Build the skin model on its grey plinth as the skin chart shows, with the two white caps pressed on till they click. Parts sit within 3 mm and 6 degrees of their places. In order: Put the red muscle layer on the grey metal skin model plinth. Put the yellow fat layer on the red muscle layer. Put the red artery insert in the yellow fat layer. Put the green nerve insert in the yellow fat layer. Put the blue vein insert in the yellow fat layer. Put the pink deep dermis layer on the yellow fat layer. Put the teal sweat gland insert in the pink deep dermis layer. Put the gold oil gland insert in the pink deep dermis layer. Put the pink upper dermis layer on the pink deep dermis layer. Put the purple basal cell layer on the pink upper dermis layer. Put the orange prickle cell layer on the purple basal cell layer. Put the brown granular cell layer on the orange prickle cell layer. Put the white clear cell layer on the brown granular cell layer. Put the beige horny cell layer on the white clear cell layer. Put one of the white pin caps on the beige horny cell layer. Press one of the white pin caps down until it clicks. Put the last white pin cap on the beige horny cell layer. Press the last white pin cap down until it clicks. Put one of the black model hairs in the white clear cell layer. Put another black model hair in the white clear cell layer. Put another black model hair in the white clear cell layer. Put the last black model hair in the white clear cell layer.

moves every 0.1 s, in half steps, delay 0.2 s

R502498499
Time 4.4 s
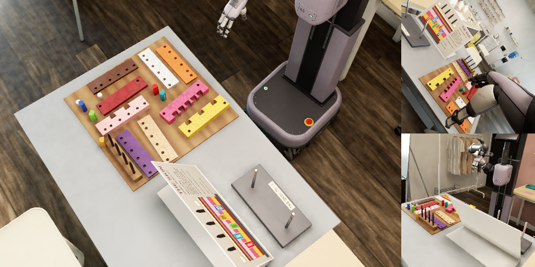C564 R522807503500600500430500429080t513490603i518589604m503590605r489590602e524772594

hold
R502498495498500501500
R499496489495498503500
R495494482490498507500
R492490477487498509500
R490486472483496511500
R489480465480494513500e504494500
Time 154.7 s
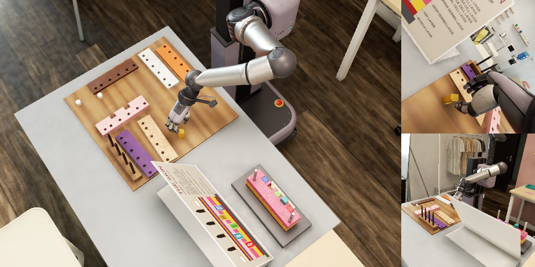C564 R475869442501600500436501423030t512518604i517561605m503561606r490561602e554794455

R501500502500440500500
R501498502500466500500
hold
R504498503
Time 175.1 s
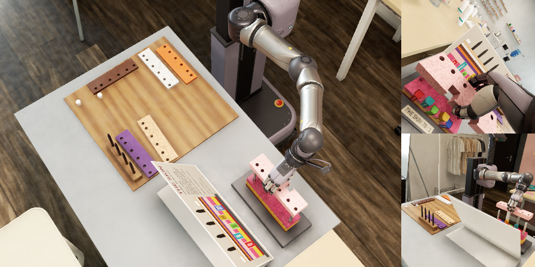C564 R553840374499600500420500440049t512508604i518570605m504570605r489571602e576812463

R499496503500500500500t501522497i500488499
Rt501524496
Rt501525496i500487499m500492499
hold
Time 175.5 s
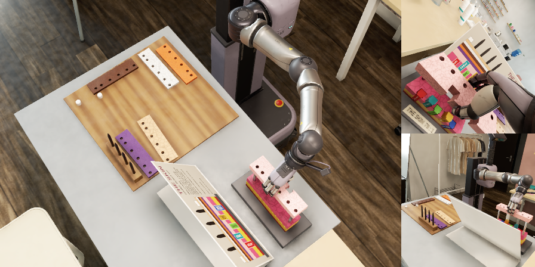C564 R554842374500600500420500440050t512508604i518570605m504570605r489571602e576813463

hold
Rm500492498
R501496506i499486498
R499494507
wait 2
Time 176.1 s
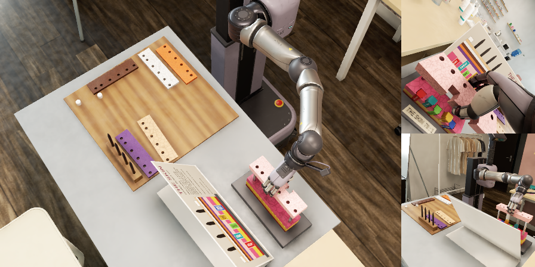C564 R553842373500600500420500440049t512508604i518570605m504570605r489571602e576813463

hold
R501504502
R501510502
R501514502501500502500
R501510502e497516495
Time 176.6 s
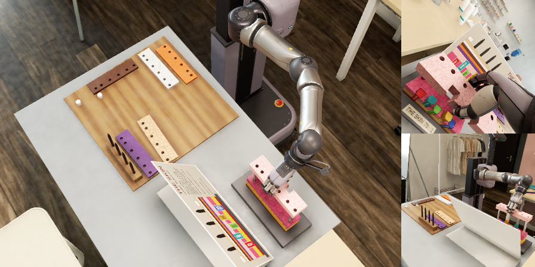C564 R553842374500600500420500440049t512508604i517570605m503570605r489571602e576813463

R502508504e499514498
R500508504
hold
hold
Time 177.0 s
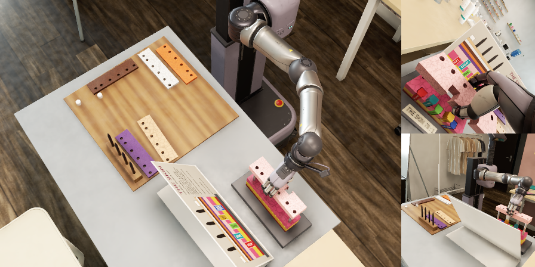C564 R553845374499600501420499440049t512508604i517570605m503570605r489571602e576816463

hold
R501512502
R501528502499500498500
R501550502
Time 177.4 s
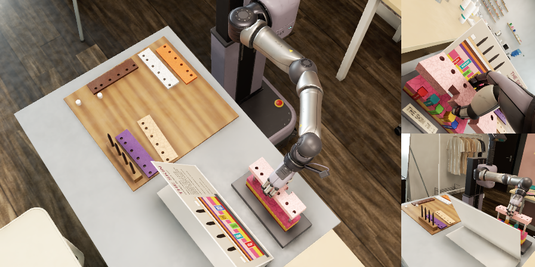C564 R553846374499600501420499440049t512508604i517570605m503570605r489571602e577816463

R502558504
R502554504
R502538504
R501524502
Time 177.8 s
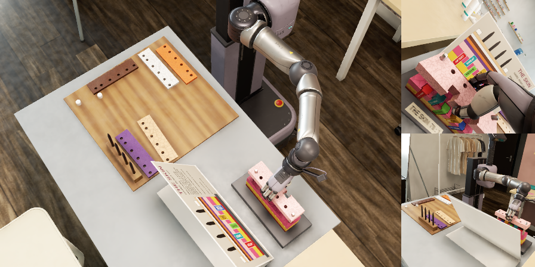C564 R553855374500600500420500440049t512508604i517570605m503570605r489571602e577820463

R502516504
R502518504
R502522504
R501524502t500524496i500487499
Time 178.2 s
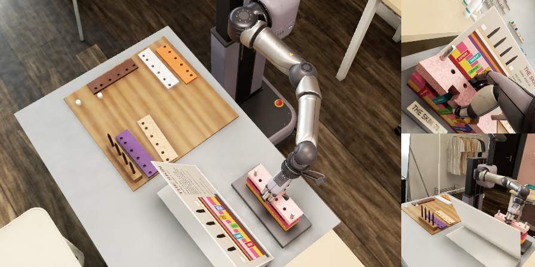C564 R553860374500600500420500440049t512508604i517570605m503570605r489571602e578822464

R501522502
hold
hold
R500498504
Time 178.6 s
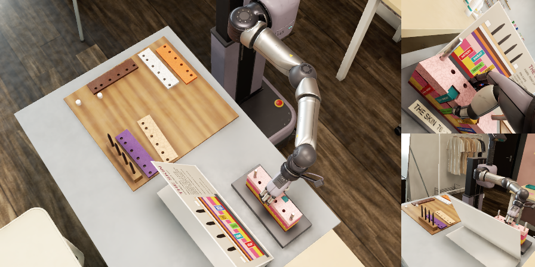C564 R553865373500600500420500440049t512508604i517570605m503570605r489571602e578824464

Re500508500
Rt500525496
hold
hold
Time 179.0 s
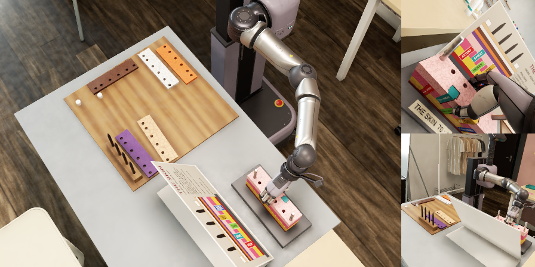C564 R553865374500600500420500440049t512508604i517570605m503570605r489571602e578825464

R501500502t500519497i500490499m500494499r500498500
Rt500507500i500496500m500498500r500499500
R501498502t500499500i500501500m500501500r500501500
Rt500498500i500502500m500502500r500502500
Rt500497500i500503500m500503500r500504500
Rt500496500i500504500m500504500r500505500
Rt500494500i500506500m500506500r500505500
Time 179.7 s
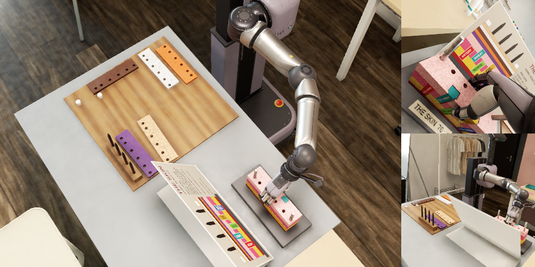C564 R553865373500600500420500440053t512506604i517572605m503572605r489572602e578826464

Rt500496500i500504500m500504500
Rt501498500
Rt501500500
hold
hold
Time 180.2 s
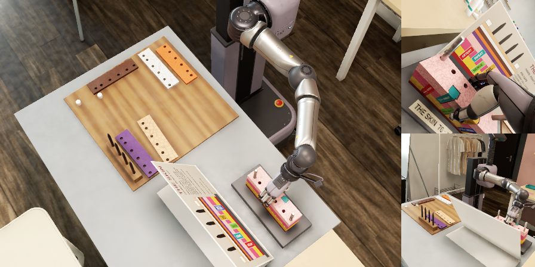C564 R554865373500600500420500440064t513500604i517578605m503578605r489578602e578826464

R498466505
R492436511
R471414531
R446418553e530468532
R424440574e537476541
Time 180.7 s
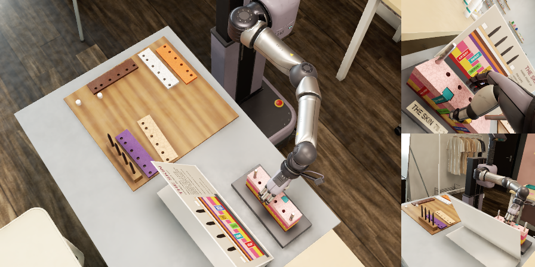C564 R553859374500600500420500440064t513501604i517578605m503578605r489578602e578823464

R411464585e536482542
R402480590e530486536
R396486591e521486527
R392486586501498502500e511480517
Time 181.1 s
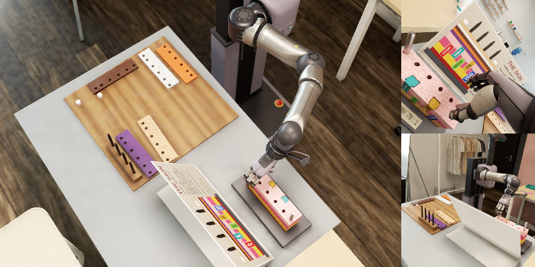C564 R539849387500600500420500440064t513501604i517578605m503578605r489578602e584818470

R391486584e500474504
R390484578e489468492
R386484576e482468482
R383486570500500500500e468466469
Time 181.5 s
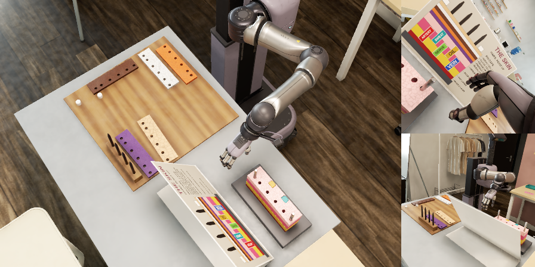C564 R520847402500600500421500439064t513501604i517578605m503578605r489578602e587815474

R380486563e456464460
R379486557500498500500e443462451
R376486552e429458447
R372486545e417458444
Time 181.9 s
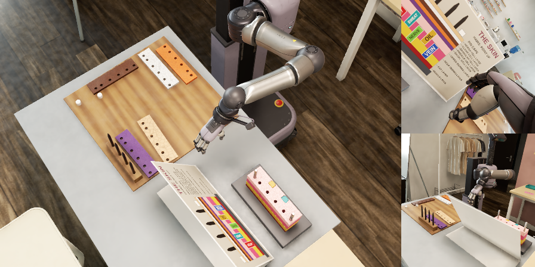C564 R500845414500600500421500439064t513501604i517578605m503578605r489578602e582808469

R370486537e403460445
R368486528e393466447
R367488522498498501500e385470454
R367498518e379478459
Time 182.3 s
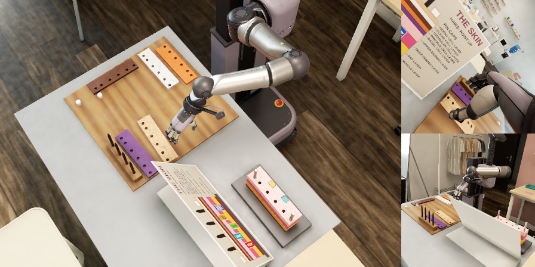C564 R477843421500600500421501438064t513501604i517578605m503578605r489578602e567801459

R370514514e376490466
R379542511
R395568510
R416594508
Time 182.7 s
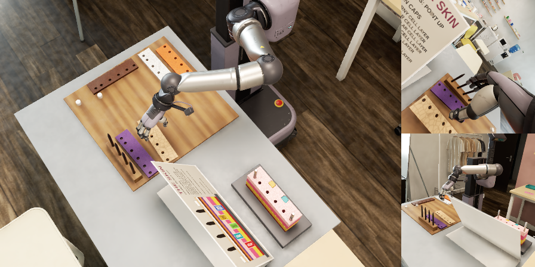C564 R453844424501600500422500438064t513501604i517578605m503578605r489578602e546796452

R437610506e427542486
R459620503e443552487
R474622502
R488604502
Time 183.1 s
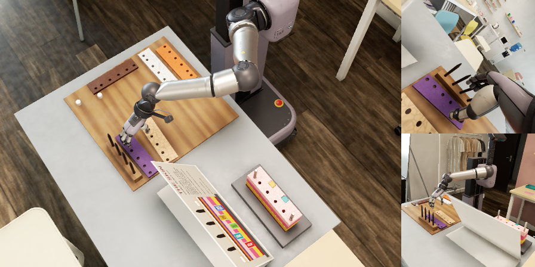C564 R439858425501600500422500438064t513501604i517578605m503578605r489578602e529800449

R496578502
R501544502
hold
R503504501500498500500
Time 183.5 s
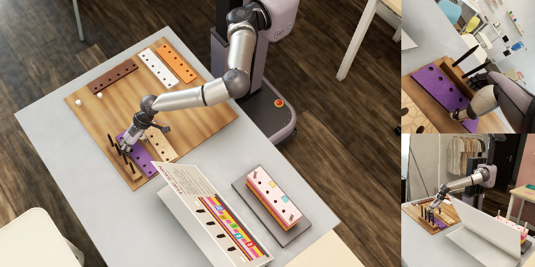C564 R436878425500600500422500438064t513501604i517578605m503578605r489578602e522808447

hold
hold
hold
hold
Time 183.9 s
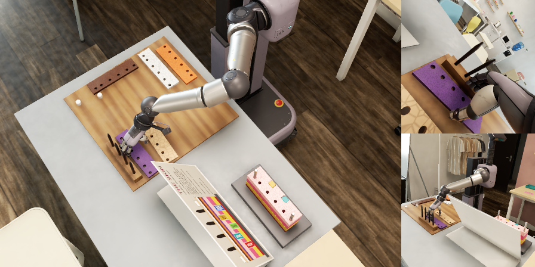C564 R436880425500600500422500437064t513501604i517578605m503578605r489578602e521809447

hold
R502498499
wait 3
R479504495493500508500
R459508490488500515500
R439512487483500523500
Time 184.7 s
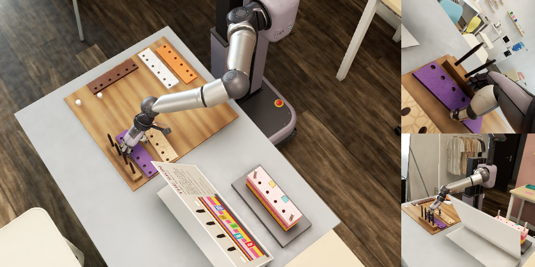C564 R436880425500600500422500437064t513501604i517578605m503578605r489578602e521809447

R434514487481500524500
R445516490485500519500r500505499
R465516494490500512500r500506499
R484516499
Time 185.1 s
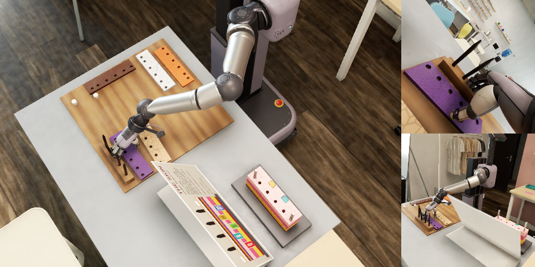C564 R425882422487599490423484438064t513501604i517578605m503578605r490574603e516813447

R494516505r499505499
R496516514500500500500
R493516522m500499501r498505500
R491514530r498504500
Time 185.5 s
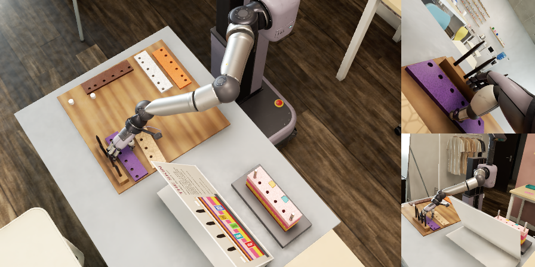C564 R422883422483598486425478438065t513501604i517578605m503579604r491577602e514817448

R489512535i500498500
R491512534m498494502
R494510532i500497500m498493502r500499500
R494506532m497491501r501497500
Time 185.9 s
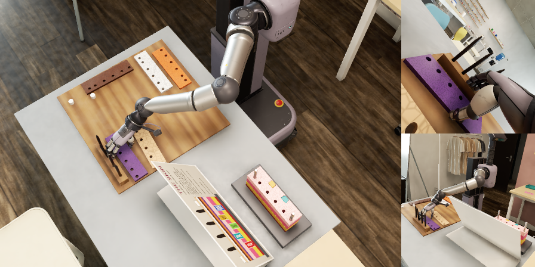C564 R421884425482597485425477438068t513501604i518580605m506583604r489581602e513818448

R494500528i500496500m496489501
R504490516505502493500m497488501
R519482510508502489500i500499501m497488501
R545480508513502482500i500501500m498490500
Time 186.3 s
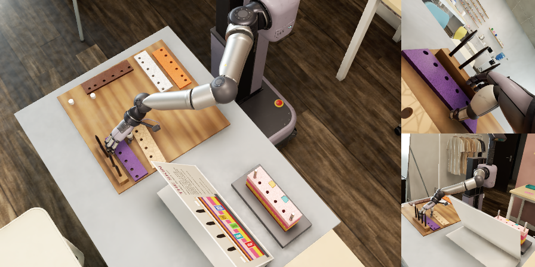C564 R420883430482597486425477438066t513501604i518576605m504581605r490579602e512819448

R565482511519500476500m500502499
R566486515519500476500i500501500m501506499e538472496
R554490512517500480500
R533496507m501503500
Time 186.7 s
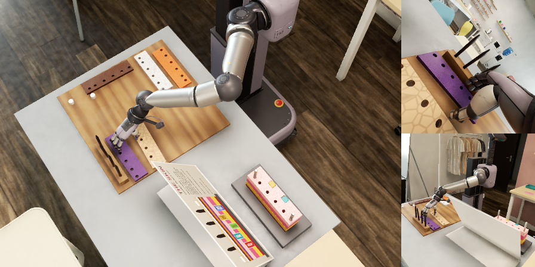C564 R428881432492600494423491437061t513501604i518577605m502573606r490578602e516814447

hold
hold
hold
hold
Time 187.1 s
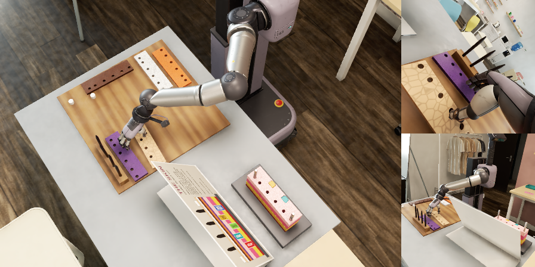C564 R434880433499600500422499437064t513501604i518578605m503577605r490578602e520811447

hold
R501500493508500503500
R499502485516502505500
R499502476523502506500
R498502474526502507500
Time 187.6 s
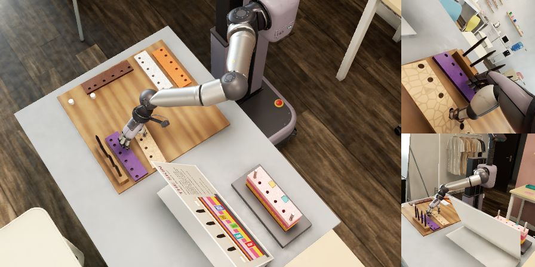C564 R434880433499600501422500437064t513501604i518577605m503577605r490578602e520811447

R497504472526502507500
R498504474526502507500
R498504474524504508500
R498504474524504508500
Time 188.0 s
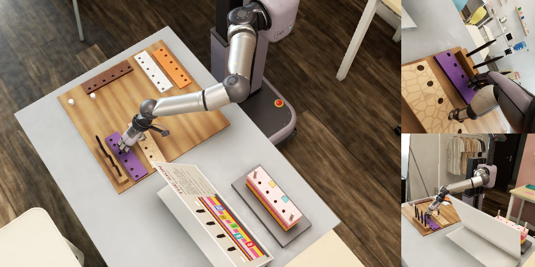C564 R433881429496599514422506438064t513501604i518577605m503577605r490578602e522814446

R500506478522502507500
R500508482519500506500
R500512491
R501516497505500502500
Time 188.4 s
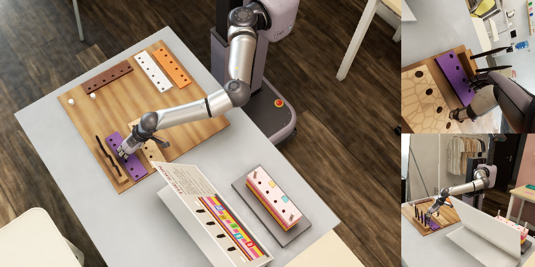C564 R432882424492595531420512441064t513501604i518577605m503577605r490578602e523821446

R499516507
R498510514
R499504523
R499502528
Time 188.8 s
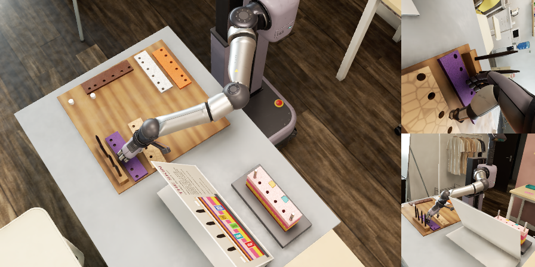C564 R432885423491593536420514442064t513501604i518578605m503577605r490578602e522824446

R499502528m500501500
R499500528
R498492522e500500500
R498482517
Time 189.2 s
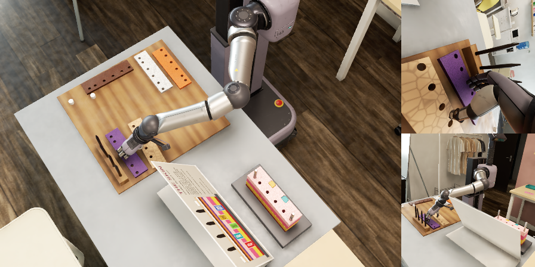C564 R431885427490593536420514442064t513501604i518578605m503577605r490578602e523823446

R495476507495502498500
R493474504486502496500
R485480501476502492500
R479486502467502493500
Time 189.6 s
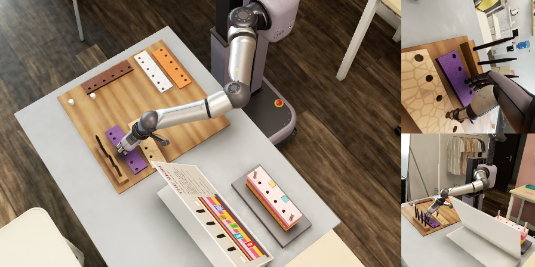C564 R431883430491593535420514442064t513501604i518578605m503578605r490578602e523822446

R474490502461502491500
R475490504461504491500
R479492502467502493500
R485494501474502493500
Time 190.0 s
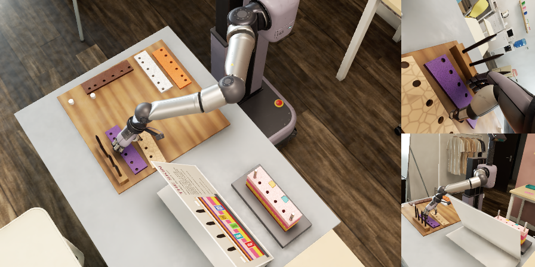C564 R427881429496598518420507441064t513501604i518578605m503578605r490578602e518815447

R492496502
hold
hold
R503498501498500501500
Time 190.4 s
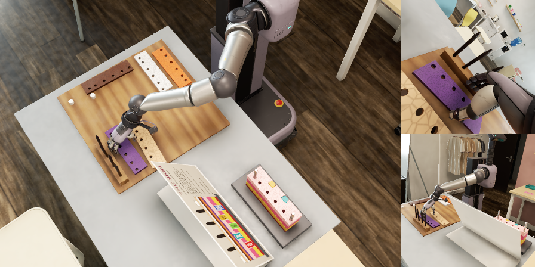C564 R424880429500600501419501441064t513501604i518578605m503578605r490578602e512811449

hold
hold
hold
R501516497
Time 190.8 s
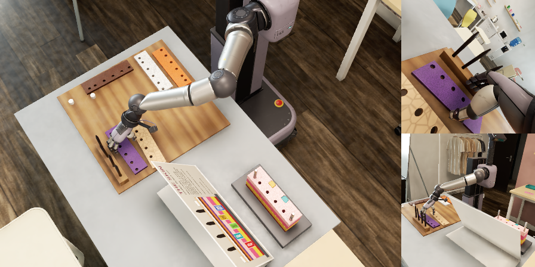C564 R424880429500600500419500441064t513501604i518578605m503578605r490578602e512811449

R502534495
R501544497
R502540499
R501526502500500500500
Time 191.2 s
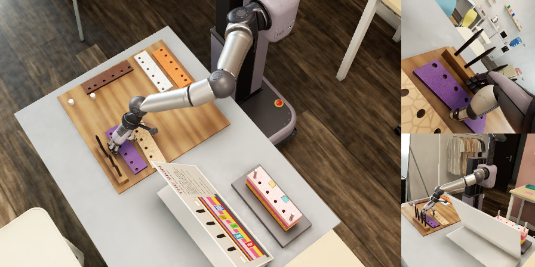C564 R424884428500600500419500441064t513501604i518578605m503578605r490578602e511812449

hold
R500504500
hold
Rm500503500
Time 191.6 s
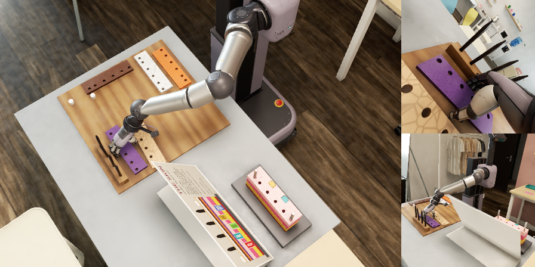C564 R424888428500600500419500441063t513501604i518578605m503576605r490578602e509814449

Rt500509500i500492500m500495500r500491500
Rt500511500i500489500r500489500
Rt500505500m500495500r500495500
Rt500499500i500501500m500495500
Ri500501500m500498500
Rt500513500i500494500m500498500r500498500
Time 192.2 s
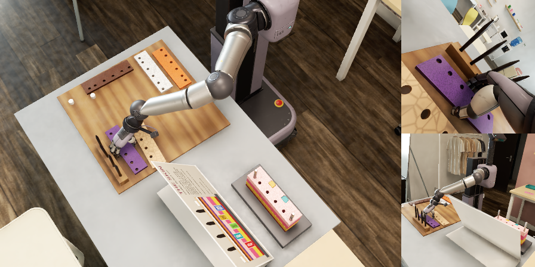C564 R424888428500600500419500441053t513506605i518570606m503572605r490571602e509814449

Rt501526497i499486499m500495499r500497500
Rt502534493i499482497m500492498r500495500
Rt502532493i499482497m500491498
Ri500481496m500490498r500495500
Ri500481497
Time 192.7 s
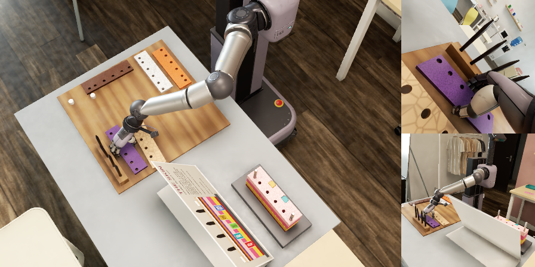C564 R424888428500600500419500441049t513508605i517570606m503571605r490571602e509814449

hold
Rt501529494i500482498m501491499
Rt501527494i500483498
R503482501t501524495i500485498m500493499r500496500e504500498
R503454501t500523496i499486498m500493499e512494496
R505418502t500522497i499487499
R510390502t500521497i499488499m500494499
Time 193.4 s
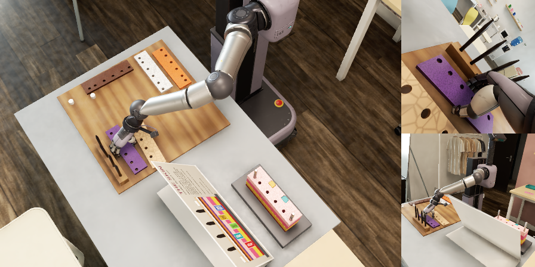C564 R424888428500600500419500441049t513508605i518570605m503570605r489570602e509814449

R517374502
R524370503i500488499
R537372506t500523497i500487499e546458501
R550378505t500525496i500486498m501493499e557462502
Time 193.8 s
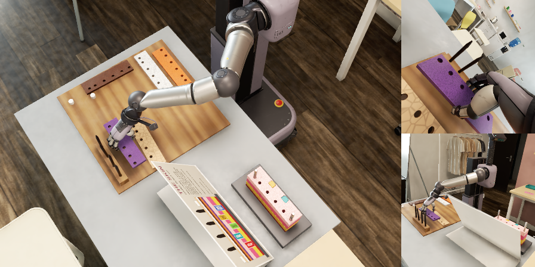C564 R425871428500600500419500441050t513508604i517570605m503570605r489570602e515808449

R569388507i500485498e572466503
R587400506t500526496e584468506
R604420509e598474510
R616440509m500493499e609484515
